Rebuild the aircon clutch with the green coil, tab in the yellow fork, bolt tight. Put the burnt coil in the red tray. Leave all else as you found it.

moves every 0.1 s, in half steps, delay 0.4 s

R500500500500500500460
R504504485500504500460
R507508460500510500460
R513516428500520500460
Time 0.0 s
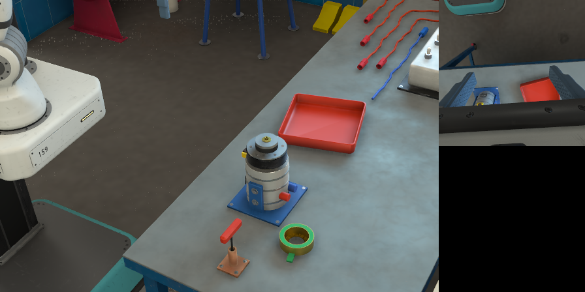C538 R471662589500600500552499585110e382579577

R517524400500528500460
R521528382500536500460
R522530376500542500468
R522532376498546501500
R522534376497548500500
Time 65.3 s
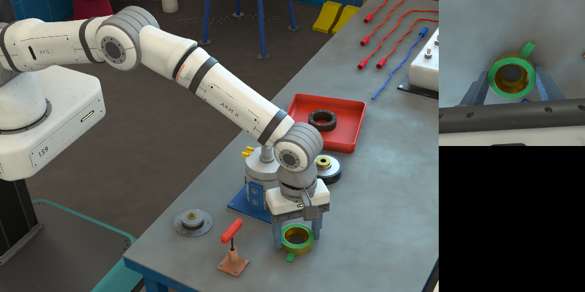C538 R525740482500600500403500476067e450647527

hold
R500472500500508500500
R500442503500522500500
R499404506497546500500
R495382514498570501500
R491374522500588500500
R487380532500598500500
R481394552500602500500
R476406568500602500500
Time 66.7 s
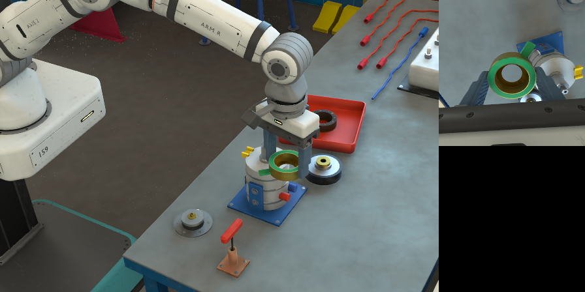C538 R520699495501600500435501576067e441621537

R488536531501532502500
R497528510501516502500
R498510501500506500500
hold
hold
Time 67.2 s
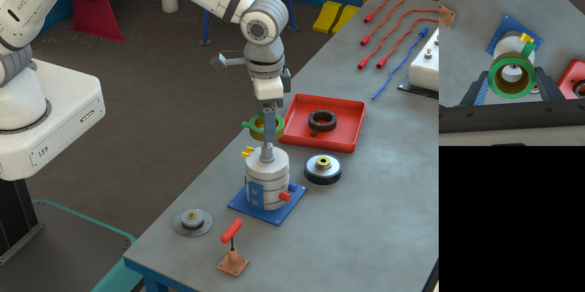C538 R513696516500600500493500600067e432605549

hold
hold
R500512500
R501528502
R501544502
R500548500
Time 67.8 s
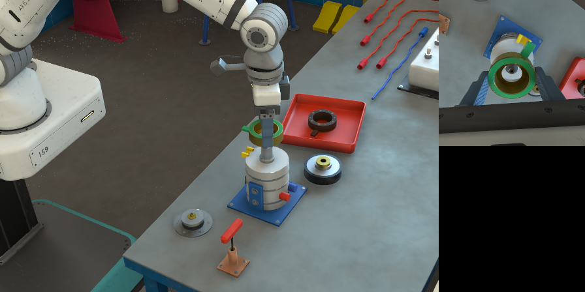C538 R512699516500600500498500600067e433606549

R499540498
R497528500
R498520501
R498518501
hold
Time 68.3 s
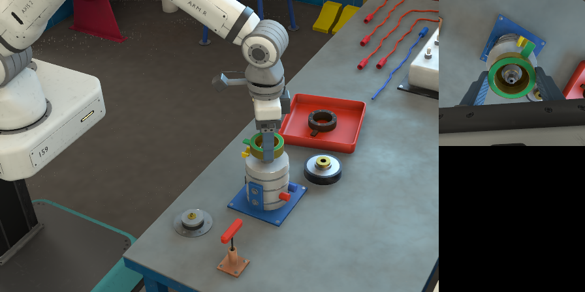C538 R513708516500600500498500600067e435609548

R500504500
hold
hold
R500498500
hold
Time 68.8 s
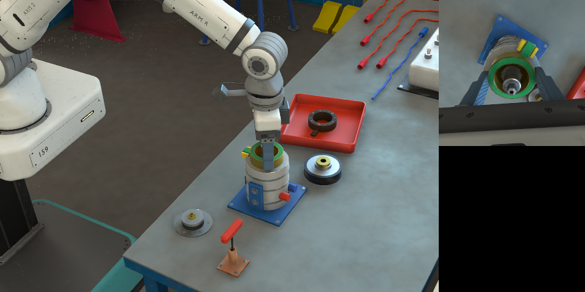C538 R513713516500600500498500600067e437610548

hold
hold
R500500500500500500519
hold
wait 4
R500490500500500500470
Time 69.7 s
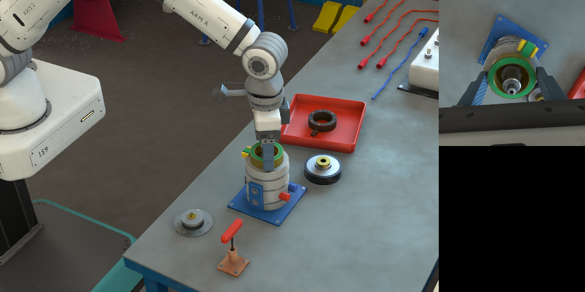C538 R513713516500600500498500600076e437611547

R500466500
R502436503
R509408506500498500500
R522408513
R542438523
R562488536
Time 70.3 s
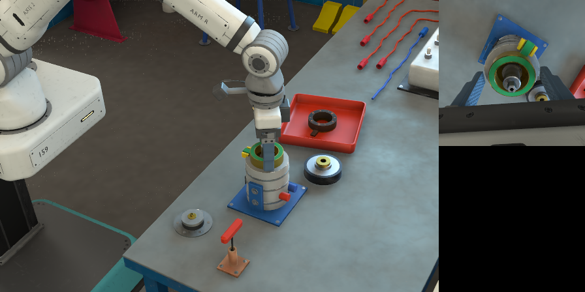C538 R513710516500600500498500600079e436610548

R579536546500498500500
R584568549
R582588549500498500500
R574598542500498500500
R565606537
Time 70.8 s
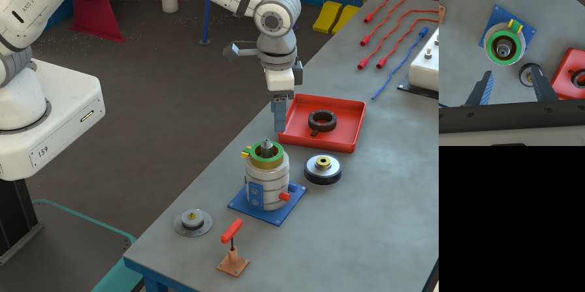C538 R521694521500600500497500600056e437609551

R549602528499498498500
R528584517
R512554506
R504524502
hold
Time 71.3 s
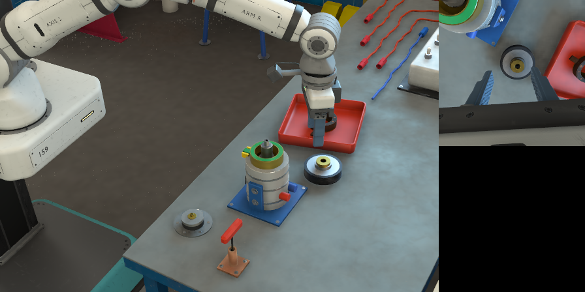C538 R541716532499600500495500600056e454631554

R498500501
R499500498
hold
hold
hold
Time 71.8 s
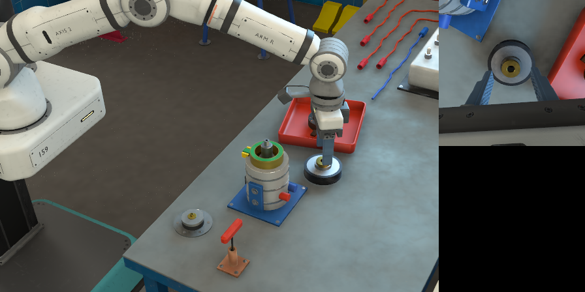C538 R545728535500600499494500600056e459640555

R500500497
hold
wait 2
R497514502
R497528502
R497532502
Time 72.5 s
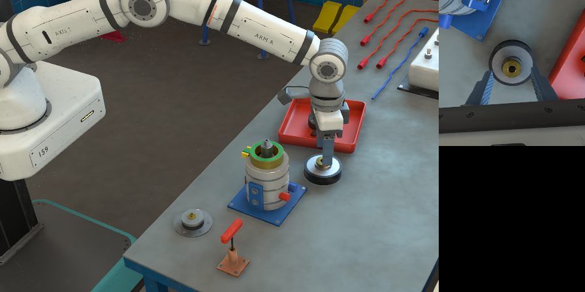C538 R545728534500600500494500600056e459640555

R498526501
hold
hold
R500500500
R500500500502498499460
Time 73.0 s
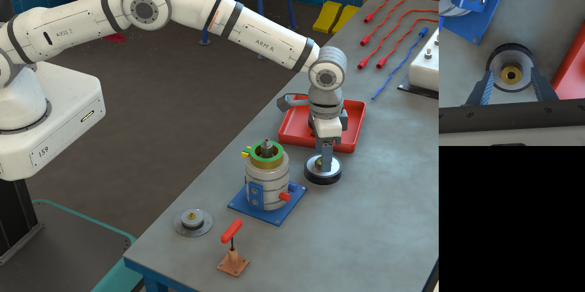C538 R544734535500600500494500600056e460642555

R500502500502498499460
R500500500500500500460
R498500501500502500460
R498500501500500500461
R498500501
hold
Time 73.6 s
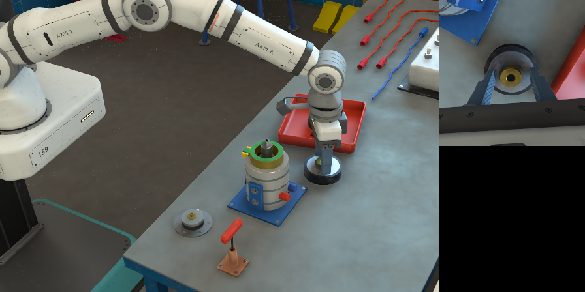C538 R544735535501600500493500600048e460642554

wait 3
R498486501
R500472500
R499446498
R498424497
R494400495
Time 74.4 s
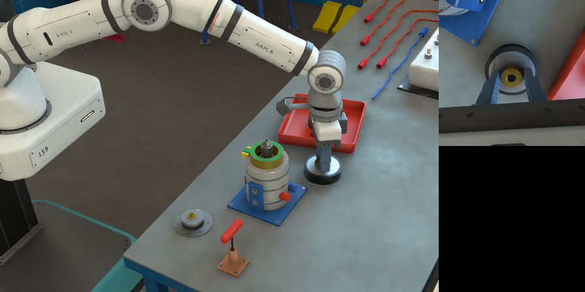C538 R544735535500600500494500600036e460642555

R488390494
R478386487
R466392481
R451400472
R439410465
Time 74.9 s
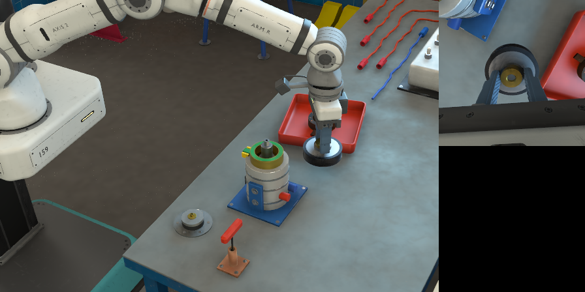C538 R543719534500600500494500600036e457636555

R426424458
R421438454
R421458454
R429478458
R444502469
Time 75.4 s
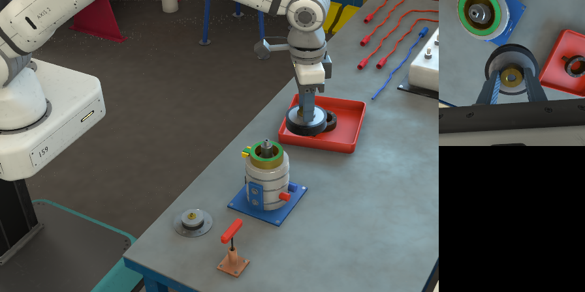C538 R532694527501600500494500600036e446618554

R460518477
R479526488
R491524494
R497512500
hold
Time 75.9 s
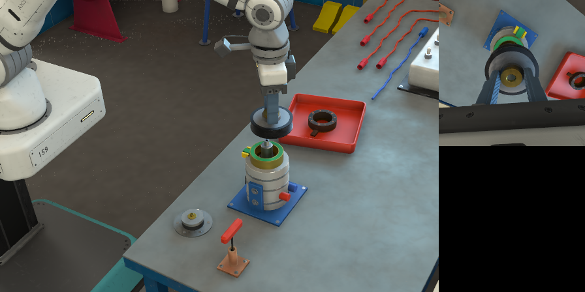C538 R514689517501600500494500600036e432605551

hold
hold
hold
R500494503
hold
hold
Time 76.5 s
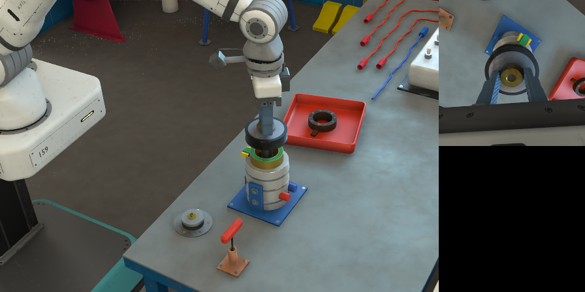C538 R513694516500600500494500600036e431605550

hold
R498508501
R497522500
R497532500
R499532498
R498528501
R498526501
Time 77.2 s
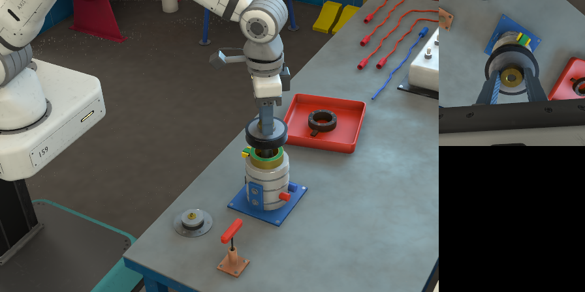C538 R513695516500600500494500600036e431605550

R498532501
R498536501
R498536501
R498534501
R498526501
